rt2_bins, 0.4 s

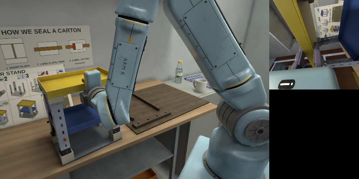R 526 133 267, 94 -35 -1, -1 0 -100, 23. Base. Camera 90 480 480, 52 -77 -38, -83 -56 -1

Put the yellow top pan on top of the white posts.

0 128 128 123 128 128 128 255 128 128 128
